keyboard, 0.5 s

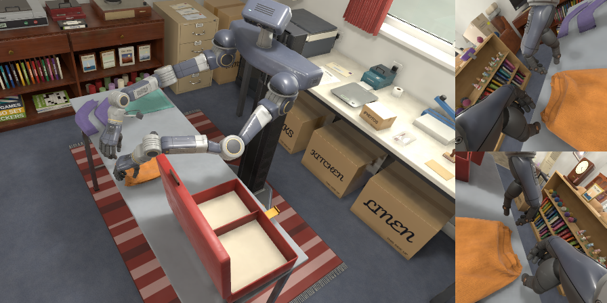R -351 1046 1037, 3 100 2, -20 3 -98, 29, tips 15 25 124, 21 69 125, 4 69 125, -12 70 121, -27 71 110. L -270 1046 918, 3 100 2, 99 -3 -15, 28, tips 15 -25 125, 21 -68 126, 4 -68 125, -13 -69 122, -28 -71 110. Base. Camera 1120, 9 68 73, 99 -13 0

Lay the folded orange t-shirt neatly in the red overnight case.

R> d8 r24 w15 k1 q2 j1 z4 thumb 0 -1 0 index 0 1 0 middle 0 1 0 ring 0 1 0 little 0 2 0 L> d16 r24 w3 e2 j1 z4 thumb 0 1 0 index 0 -1 0 middle 0 -1 0 ring 0 -1 0 little 0 -1 0
